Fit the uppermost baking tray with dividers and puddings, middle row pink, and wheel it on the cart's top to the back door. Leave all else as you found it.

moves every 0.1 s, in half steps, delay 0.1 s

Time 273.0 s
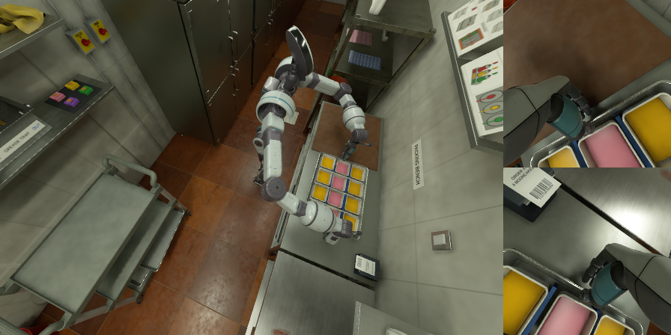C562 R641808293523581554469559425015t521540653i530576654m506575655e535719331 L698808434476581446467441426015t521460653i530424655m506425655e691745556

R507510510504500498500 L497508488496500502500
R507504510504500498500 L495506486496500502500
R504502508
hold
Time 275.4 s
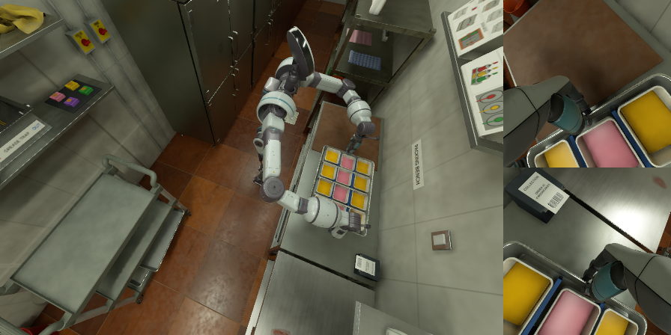C562 R645789302523579556470561427000t522554651i530571655m504572656e531715331 L699789435475580445468439427000t522446651i529428656m505428656e693738558

R511406536 L513408540e507458530
R508402536 L509404542e505458529
R505410536 L506412542e504462528
R502434524 L501436528e502474517
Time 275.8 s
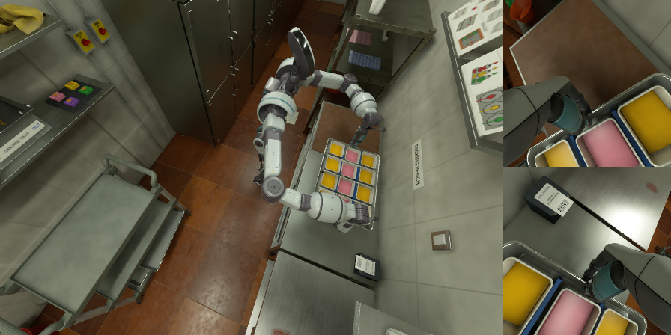C562 R648776308523579556470561427000t522554651i530571655m504572656e531712330 L702776441474580445468439427000t522446651i529428656m505428656e695731564

L499464514e502486507
Le502496501
Le502496501
Le500490503
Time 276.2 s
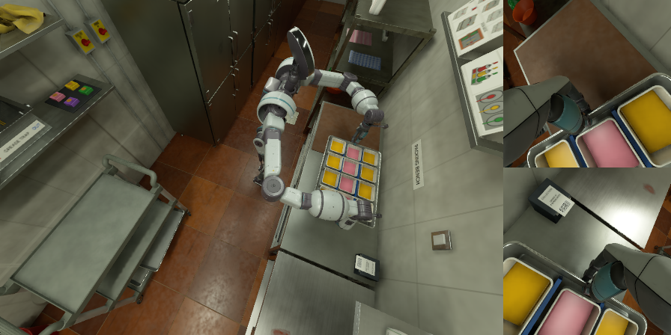C562 R649771311523579557469561427000t522554651i530572655m504572656e532711330 L702772444474580445468439427000t522445651i529427656m505428656e695729566

Le500490503
Le500492503
Le500494503
Le500492503
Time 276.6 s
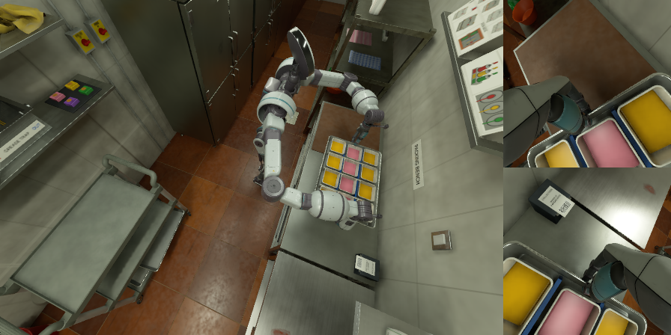C562 R649771311523579557470561427000t522554651i530571655m504572656e532711330 L702771444474580445468439427000t522445651i529428656m505428656e695728566

R493478502 Le500492503
Le502492501
Le502492501 B500498494
Le500492503 B499495485
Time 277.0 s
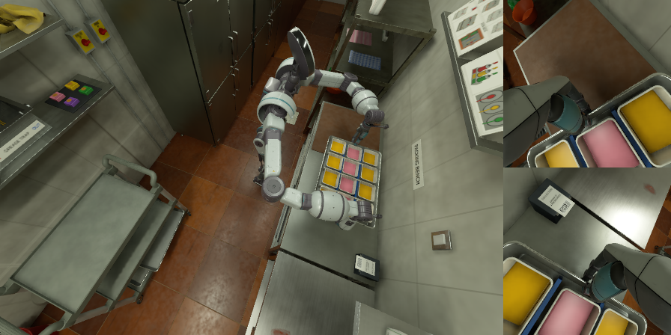C562 R649771310523579557469561427000t522554651i530571655m504572656e532711330 L703772444474580445468439427000t522445651i529428656m505428656e695728566

Le502490501 B497492474
Le502492501 B496488463
Le501494498 B495485453
Le500492500 B494482445
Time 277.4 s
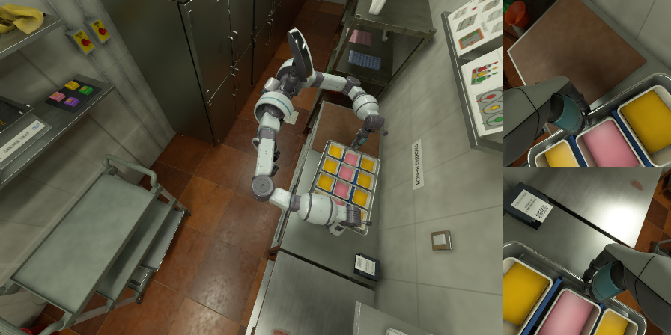C562 R634771303527579555464561429000t522554651i530571655m504572656e518711330 L697772432470579447463439430000t522445651i529427656m505427656e697729554

Le502490501 B493480438
Le502490501 B493479432
Le502492501 B492478427
Le502490501 B491476423
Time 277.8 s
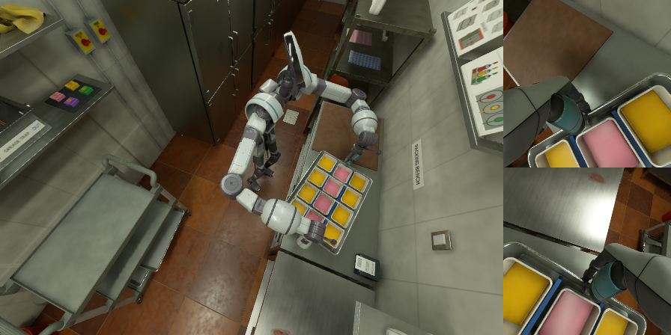C562 R583771282538579548450561438000t522554651i530571655m504572656e481711333 L671772395459580455449439439000t522445651i529428656m505428656e698729520

Le502490501 B491475421
Le502492501 B491476421
Le503490502 B491476422
Le503490502 B492476425
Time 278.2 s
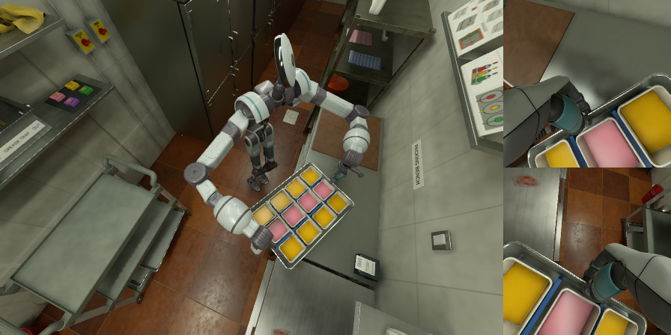C562 R522771274549579537437561452000t522554651i530571655m504572656e436711348 L635772362450580466436439453000t522445651i529428656m505428656e691729478

L504470515e503490502 B493478429
Le503490502 B493480435
Le503492502 B494482441
Le503494502 B495484449
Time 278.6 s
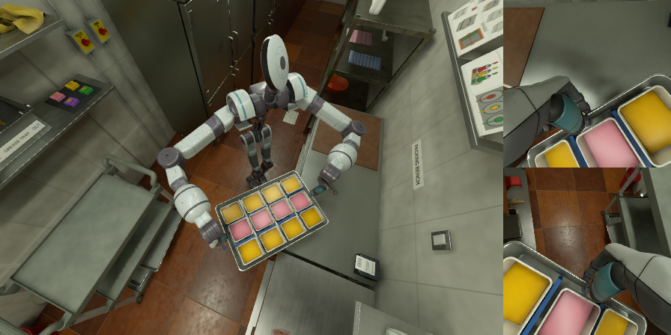C562 R468771279555579527429561466000t522554651i530571655m504572656e398711370 L597771342444580477427439468000t522445651i529428656m505428656e676728441

Le503492502 B496487458
Le503492502 B496490468
Le503492502 B498493478
Le505494504 B499496489
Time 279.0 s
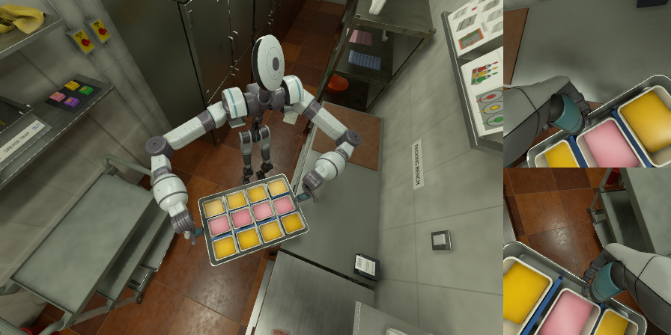C562 R438771287558579520425562475000t522554651i530571655m503572656e378711388 L574771334442580484424440477000t522446651i529428656m505428656e663728421

Le505492504 B502498495
Le503492502 B508498493
Le503492502 B517496484
Le502492501 B526493475
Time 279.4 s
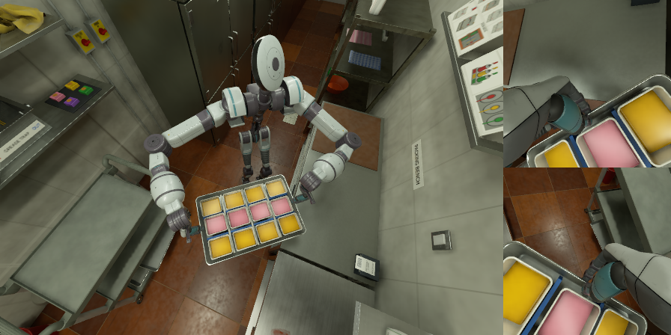C562 R435771288558579519425561476000t522554651i530571655m503572656e375711390 L572771332441579484424439478000t522445651i529427656m505428656e661728416

Le500494500 B534489467
Le501494498 B541486460
Le501492498 B547484454
Le501492498 B552483449
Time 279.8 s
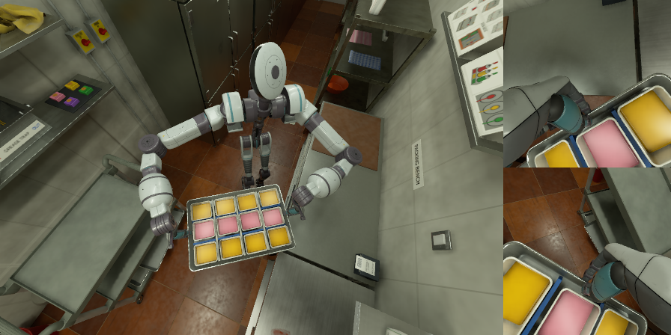C562 R414771281560579512422561485000t522554651i530571655m504572656e367711389 L555771310440579491422439487000t522445651i529428656m505428656e654728389

Le502492501 B556481444
Le502492501 B560480440
Le502492501 B563479437
Le501494498 B565478435
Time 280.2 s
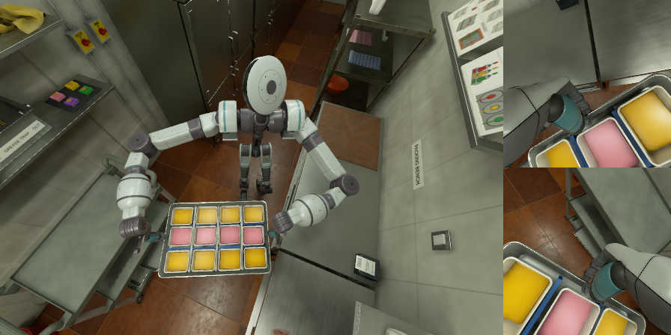C562 R381770276561579501421561499000t522554651i531574656m503573657e354711391 L524771280439579502421439501000t522445651i529426657m504427656e636728342

Le501492498 B566477435
Le501492498 B566477436
Le501490498 B564478437
Le501492498 B561479439
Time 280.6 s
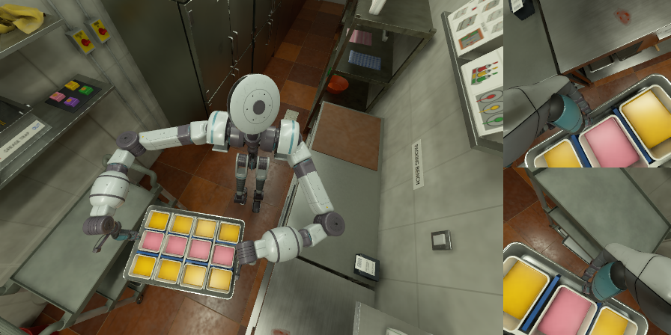C562 R341771276561578489423562515000t523556650i531578657m503574658e338711395 L483771252440579514423439516000t523445651i529424657m504427656e606729292

Le500492500 B558480442
Le501490498 B554482447
Le501488498 B549484452
Le501492498 B542487458
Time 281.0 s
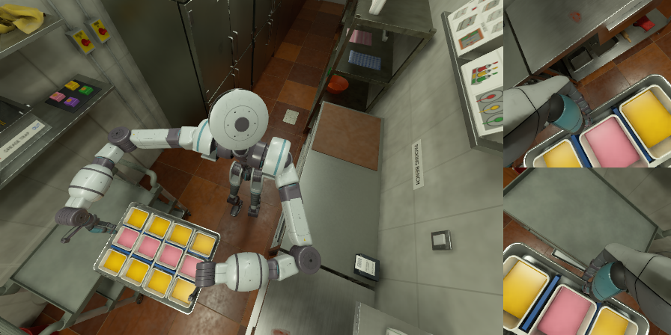C562 R308771284558578479427562528000t524556650i531578657m503574657e325711402 L443771236444579524427439529000t524445651i529424657m504427656e570728253

Le503492500 B535489465
Le503490500 B528491473
Le503490500 B520494481
Le501492498 B512497488
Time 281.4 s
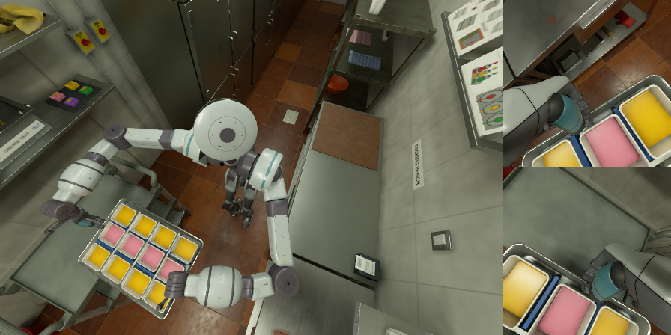C562 R289771291556578473430562535000t524556650i531578657m503574657e317711407 L419771230447579530430439536000t524445651i529424657m504427656e544729232

Le501492498 B505500495
Le502490497 B505502494
Le503488500 B512506487
Le500490500 B522509478
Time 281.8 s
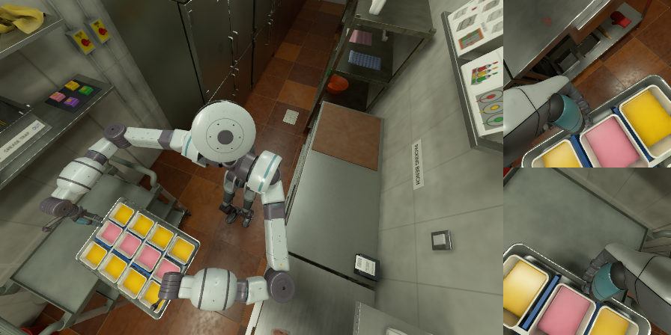C562 R287771294555578472431562536000t524556650i531578657m503574657e316711408 L415771229447579531431439538000t524444651i529424657m504427656e539729227

Le498490499 B530512469
Le500494497 B538515461
Le500494497 B544518455
Le498490499 B550520449
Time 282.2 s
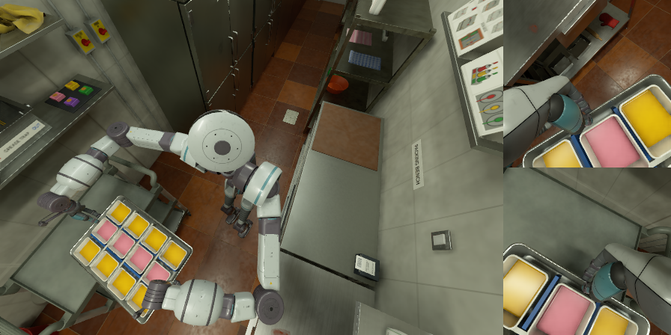C562 R280771298553579468434562542000t524556650i531578657m503574657e319711410 L403771223450579535434439543000t524444651i529424657m504427656e525729210

Le500488500 B555521444
Le500490500 B559522439
Le500492497 B562523436
Le500492497 B564524434
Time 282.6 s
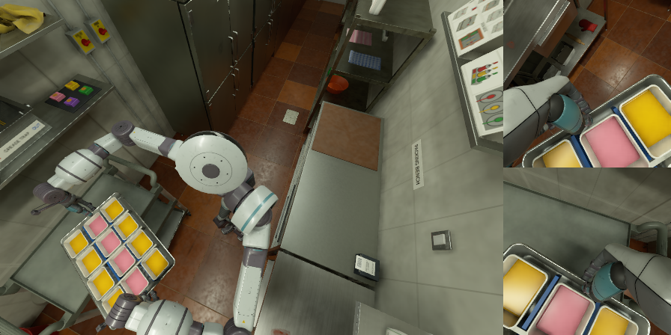C562 R267770309545579458443562554000t524556650i531578657m503574657e325711412 L373771213457579544444438555000t524444651i529424657m504427656e495728180

Le498492499 B565525433
Le498488499 B565525433
Le498490499 B564524434
Le501492498 B561523436
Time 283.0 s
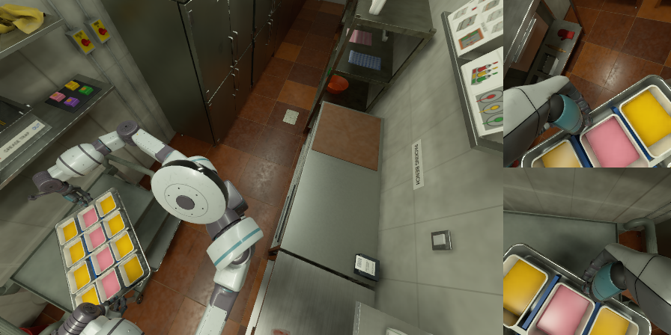C562 R254771324536579450455562565000t524556650i531578657m503574657e333711413 L338771208468579552456439565000t524444651i529424657m504427656e452729152

Le501490498 B558522439
Le498490499 B554521444
Le498492499 B548519450
Le500492497 B542517456
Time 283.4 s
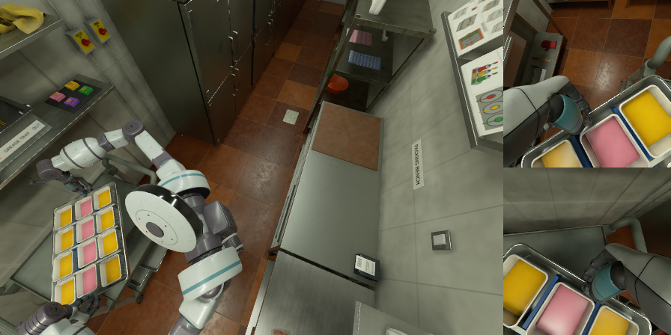C562 R246771340527579444468562572000t524556650i531578657m503574657e340711413 L308771210478579557468439572000t524444651i529424657m504427656e409728134

Le501490498 B536515463
Le501490498 B528512471
Le501490498 B520508479
Le500492497 B512505487
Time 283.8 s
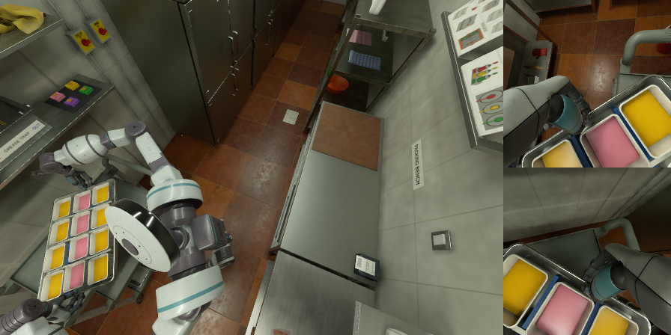C562 R243771349521578442475562575000t524556650i531578657m503574657e344711412 L291771214484579559476439575000t524444651i529424657m504427656e380728127

Le500492497
Le500490497 B501502497
Le501490498 B502505496
Le500490500 B505509492
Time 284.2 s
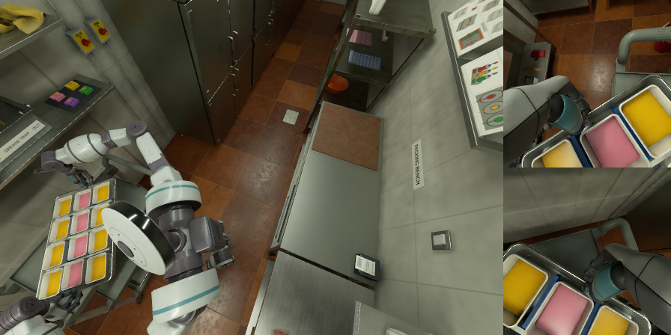C562 R243772351520578441477562575000t524556650i531578657m503574657e345711412 L288771215485579559477439576000t524444651i529424657m504427656e374729126

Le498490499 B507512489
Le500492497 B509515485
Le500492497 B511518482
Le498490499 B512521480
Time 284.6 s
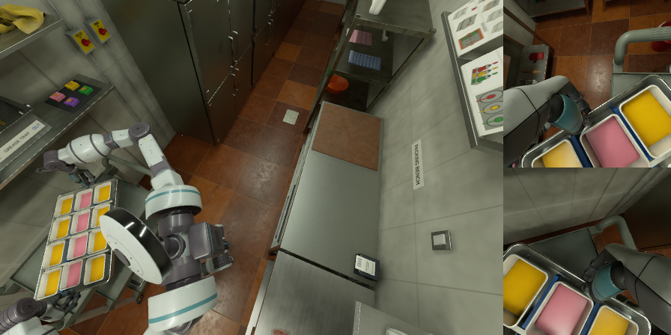C562 R245772352517578441480562576000t524557650i531578657m503574657e349711409 L286772214487579560480439577000t524444651i529424657m504427656e369729123

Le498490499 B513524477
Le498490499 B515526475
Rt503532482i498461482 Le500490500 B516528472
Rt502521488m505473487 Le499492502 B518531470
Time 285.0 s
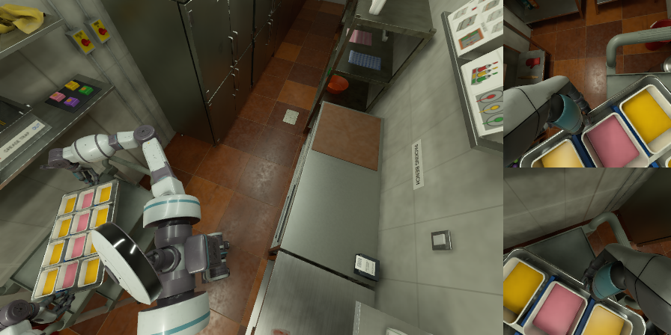C562 R249770355512579440485562577000t524567646i531575656m502577659e357711404 L281771213490579560485439578000t525443650i528422657m504426656e357728116

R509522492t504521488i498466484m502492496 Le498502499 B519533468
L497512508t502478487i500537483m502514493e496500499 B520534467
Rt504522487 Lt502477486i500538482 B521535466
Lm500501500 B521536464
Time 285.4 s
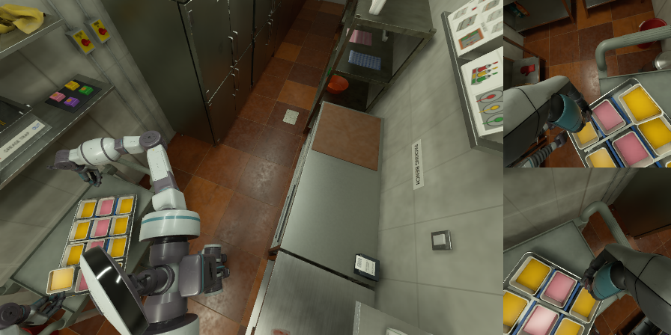C562 R257771354506579439493562578000t523566646i530573656m507556650e367711394 L273771213496579561494438579000t525435647i529425657m507446648e339728109

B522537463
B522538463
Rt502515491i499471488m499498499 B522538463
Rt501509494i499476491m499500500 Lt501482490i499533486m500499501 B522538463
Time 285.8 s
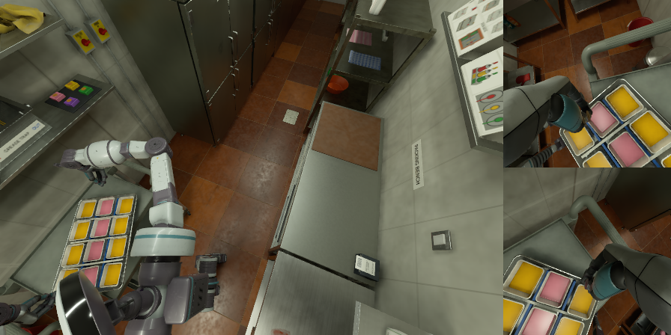C562 R264771355499579438501562579000t523566646i530573656m507556650e377711383 L264771213503579561503439579000t525435647i529425657m507446648e318728103

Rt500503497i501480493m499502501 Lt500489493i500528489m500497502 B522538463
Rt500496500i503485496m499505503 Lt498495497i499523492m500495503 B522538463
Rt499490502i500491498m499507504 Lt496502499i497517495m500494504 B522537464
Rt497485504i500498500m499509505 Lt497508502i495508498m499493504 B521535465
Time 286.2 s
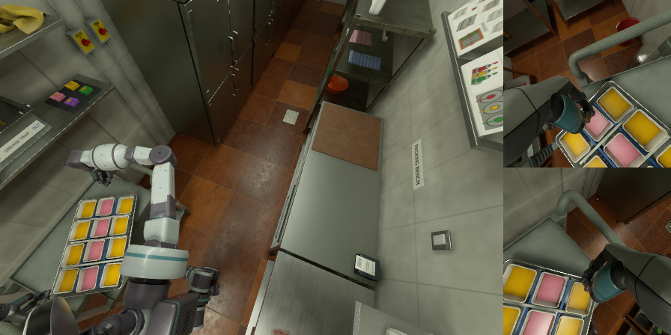C562 R269771356493579439509562578000t523563646i531571656m506556650e387711370 L255772214509579561511439578000t524436647i535430656m507444649e296728098

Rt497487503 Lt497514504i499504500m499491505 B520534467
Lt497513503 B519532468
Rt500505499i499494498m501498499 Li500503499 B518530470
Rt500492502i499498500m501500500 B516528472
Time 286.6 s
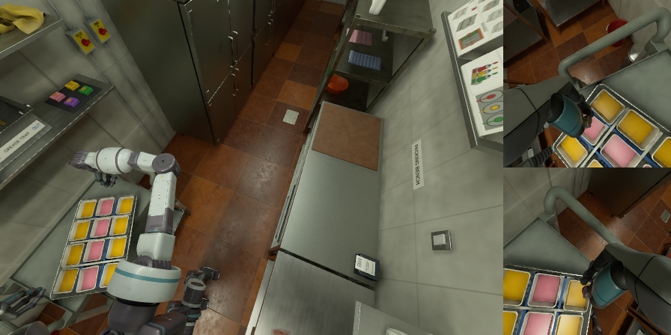C562 R276771355486579440518562577000t520548649i531569656m505564655e394711358 L246771216516579559519439576000t521448650i531432657m506436654e276728097

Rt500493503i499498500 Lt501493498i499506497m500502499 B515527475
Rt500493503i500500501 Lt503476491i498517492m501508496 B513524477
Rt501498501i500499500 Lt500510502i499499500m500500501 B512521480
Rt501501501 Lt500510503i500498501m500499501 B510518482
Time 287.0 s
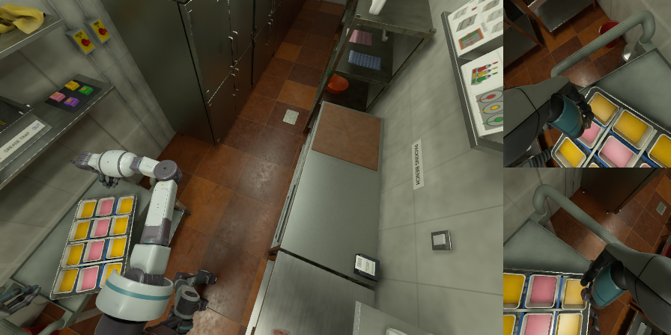C562 R280771355482579441523562575002t520543652i530567656m506564654e399711348 L241771218520579558525439575000t520447649i531436654m506437653e260728097

Ri500499499 Lt500508503i500497502 B508515485
Rt500502501 Lt500503502i500499501m500499500 B507512488
Rt500503500 B505509492
Rt501504501i499499500 Lt501499500i499502499 B503505495
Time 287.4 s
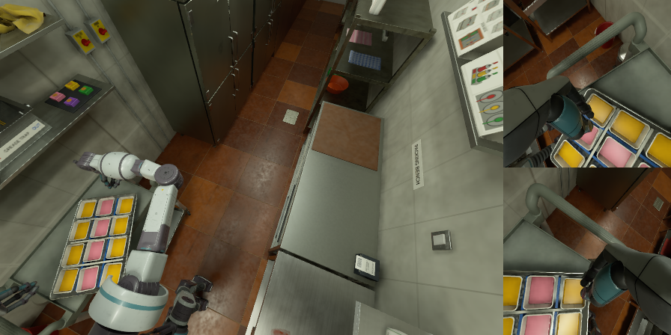C562 R283770354479579442527562574000t521544653i530565655m506564654e401711342 L237771219523579557528439574001t520456652i531433656m506436654e251728098

Rt500504500 Lt501497500
Rt500504500
Rt501507498i500495498m500498499
Rt503523491i499484493m500493496 Lt500498501
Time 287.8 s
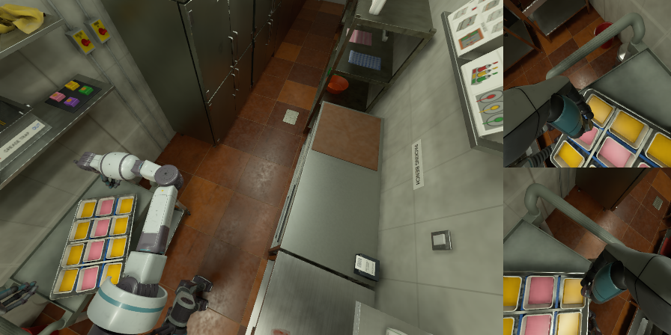C562 R284770354478579442527562574000t521548653i530565655m506564654e401711341 L237771220523579557529439573000t521453652i530435655m506436654e249728098

Rt504528488i499480491m501491495 Lt500497501i500501499
Rt503520492i499486494m501495498
Rt502511495i500491496m500499499 Lt501495498i500504498m500502499
Rt501503498i500496498m500501500 L500498500t503479492i499515494m501507497
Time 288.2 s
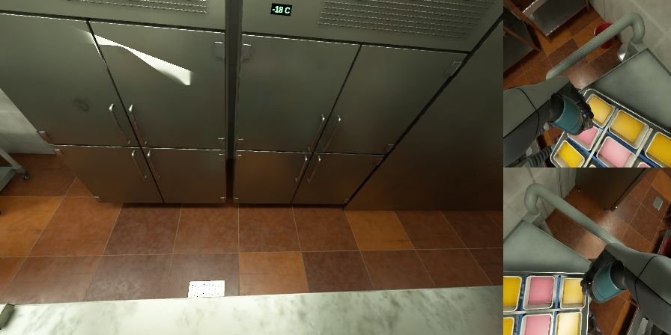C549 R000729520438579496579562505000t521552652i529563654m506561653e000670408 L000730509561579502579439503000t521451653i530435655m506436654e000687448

Rt500498500i501500500m499503501 Lt505465483i498524489m501512494
Rt500498500i501500500 Lt504471486i499521490m501509495
R500500500m500501501 L500500500t503480490i499515493m500505497
Lt502488494i500510496m500502499 B498496504
